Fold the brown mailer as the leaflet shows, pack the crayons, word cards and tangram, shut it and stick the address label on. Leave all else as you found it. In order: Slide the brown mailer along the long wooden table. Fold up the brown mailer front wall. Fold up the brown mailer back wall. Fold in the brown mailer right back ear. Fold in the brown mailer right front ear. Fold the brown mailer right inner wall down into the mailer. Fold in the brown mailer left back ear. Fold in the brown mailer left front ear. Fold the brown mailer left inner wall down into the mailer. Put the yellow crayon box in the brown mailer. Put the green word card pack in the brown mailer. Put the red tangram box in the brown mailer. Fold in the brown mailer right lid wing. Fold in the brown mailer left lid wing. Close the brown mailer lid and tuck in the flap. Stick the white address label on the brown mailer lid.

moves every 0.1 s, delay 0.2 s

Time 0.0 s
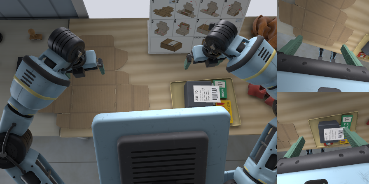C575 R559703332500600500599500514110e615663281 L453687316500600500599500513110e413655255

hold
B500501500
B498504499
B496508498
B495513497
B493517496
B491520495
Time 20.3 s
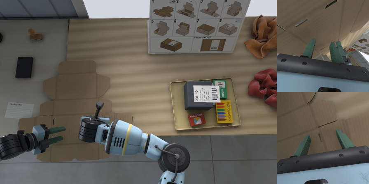C575 R452752287499595532600502497087e526700245 L416745266567569525527445579051e315698210

R487505498497496499500 L489500464479494480500
R494508499498498500500 L488499464479494480513
R498514500499499500500 L487499464478494480500
R499518500 L487499464478494480506
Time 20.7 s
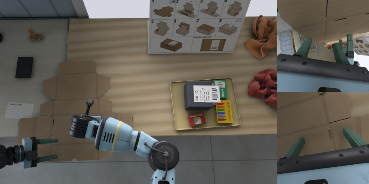C575 R446754287499597526600500504110e519700246 L411745251584552513505468594074e307700195

R500514500 L490499462479494480500
L494500465483495481500
L497504476491497486500
L500508486497498491500
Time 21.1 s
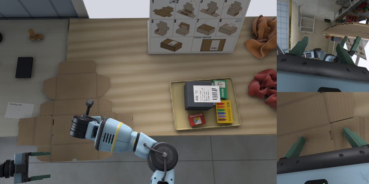C575 R446756287499596527600500504110e519702246 L407745235595530509492497600080e303699181

L503510490500499493500
L503511490501500494500e502515492
L502512490501500494500e503520487
L501512489500500494500e503519485
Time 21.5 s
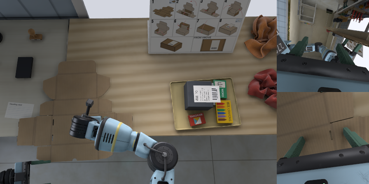C575 R446756287499596527600500504110e519702246 L407748229598519510490500599080e303703177

L502511489500500495500e504518486
L502517492500500494500e507524486
L504530498501500492500e515541486
L504533509501500493500e522549488
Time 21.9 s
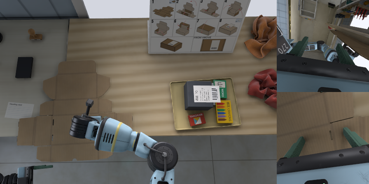C575 R446756287499596527600500504110e519702246 L408754224599510510489500599080e305712171

L503518524e520538497
L501497531e513520505
L500477523499499502500e501502503
L499466514499499504500e493490500
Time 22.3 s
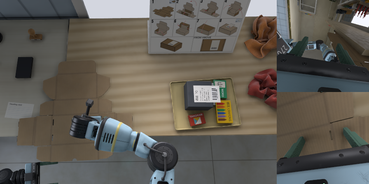C575 R446756287499596527600500504110e519701246 L409761232599503510490499599080e313728169

L499464514499500506500e491485505
L499465522500500508500e491481515
L499473530500500511500e494482525
L500482536499500514500
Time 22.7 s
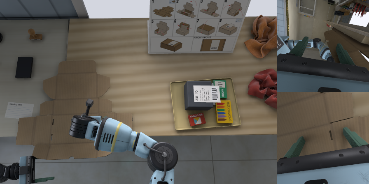C575 R445755287499596527600500503110e519701246 L409747238599512511489501599080e310723172

L500491539499500517500
L499500539499500520500
L498508535499500519500
L498509527499500515500
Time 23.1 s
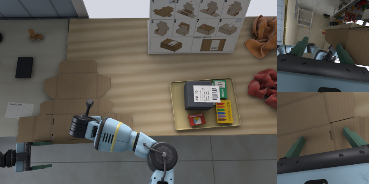C575 R445756287499596527600500502110e518702246 L408742252593536510489501599079e310717186

L499507515
L499504508
hold
hold
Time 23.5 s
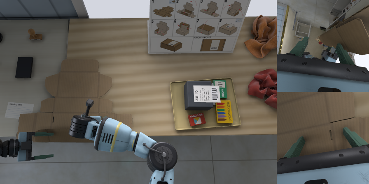C575 R445756287499596528600500502110e518702246 L408744258587548509490500599079e313717193

hold
L499502504500499501500
L499500504
L496490504500501501500
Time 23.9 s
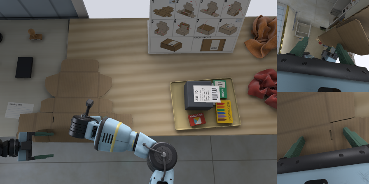C575 R445756287500596528600500502110e518702246 L408744258587548509490500599079e313717193

L493478505500503502508
L488470505499504503500
L483470507498503503500
L478480514495502502500
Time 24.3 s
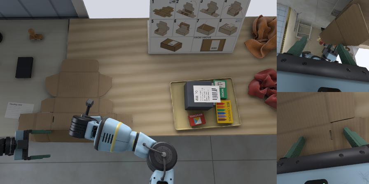C575 R445756287500596527600500502110e518702246 L405736259586551505493501600087e312713195

L475491524493500501505
L472497541490498500500
L469502554487495500508
L473511556486492502500
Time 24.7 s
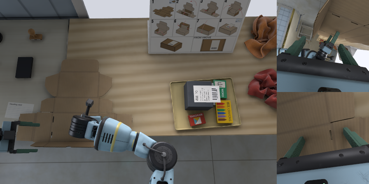C575 R445756287500596527600500502110e518702246 L394730270585553500493511599092e314711201

L477521553485491503500
L483532543487492503500e526501531
L488541533490493503500
L492546519494495502500
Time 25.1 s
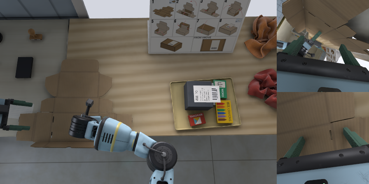C575 R445756287500596527600500502110e518702246 L384737292584554498482531593100e325712217

L497545507
L505533500
L515517500
L525507501
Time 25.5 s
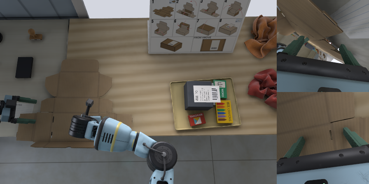C575 R445756287500596527600500502110e518702246 L383754297583555499477536591100e332717221

L534502501501500501500
L539501500502502501500
L538499499504503500500e508503505
L532492499507505497500e506501504
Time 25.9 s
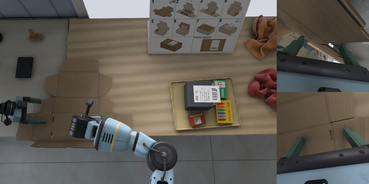C575 R445756287500596527600500502110e518702246 L395755296583556500478534591100e335720221

L520485500511507494495
L509483501515509488500
L506482499518511483474
L505484497516509482500
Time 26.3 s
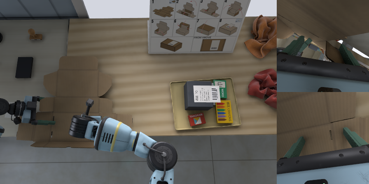C575 R445756287500596527600500501109e519701246 L403751296587549501488521597096e336721221

L505487494513507483471
L503492494509505486500
L502497495506503488471
L501500500501502492500
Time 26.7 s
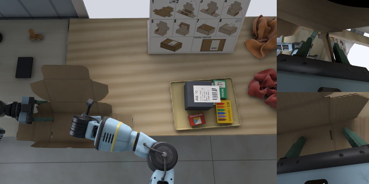C575 R445756287499596527600500503109e519701246 L404745295596528500499503600053e338727219

L501503504496502496461
L500502505
L500502501499501500500
hold
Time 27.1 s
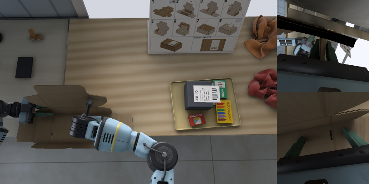C575 R445756287499596527600500504109e519701246 L404745296598520498501504600004e341728220

L500502500501500500500
hold
hold
R502499498
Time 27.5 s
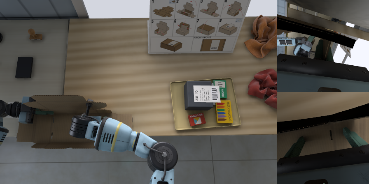C575 R445756287499596527600500504109e519701246 L404745295598520499500503600003e341728220

R505486496498500500496
R513479493499502503500
R521482489498506506489 L502502500
R528490490495513512500e541503490 L514502497
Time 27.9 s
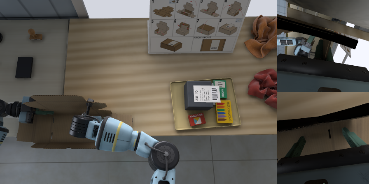C575 R448751285498597525600501503105e522700246 L404745295598520498501504600003e341728220

R531495492491520518494e548508484 L528502495
R533497492489524522500 L535502493500499500500
R533497492489525523494 L534502493501498500500
R533497491490523521500 L521502496
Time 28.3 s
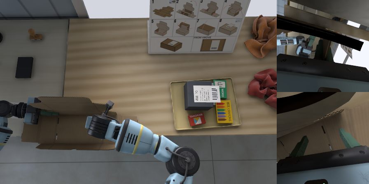C575 R461748281480596517594524475088e542703239 L414745294598520499501504600003e342731219

R534495491491521520493
R534495490492520519500 L501502500
R534496490492520519494 L500502500500500500500
R529497493491520519500e535502463
